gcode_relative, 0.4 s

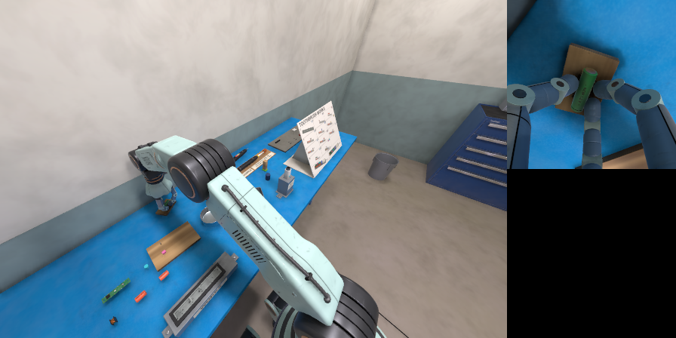R 620 58 25, 4 3 -100, -94 -35 -4, 16, tips 0 -23 147, 9 6 146, -12 8 147. Base. Camera 33 147 610, 52 -57 -64, -74 -67 0

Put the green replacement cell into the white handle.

G91 G1 X0.0 Y0.0 Z0.0 A0.0 B0.0 C0.0 S0.0
M100 (index) -4.3 -2.2 0.5
M100 (middle) 4.2 -2.4 0.6
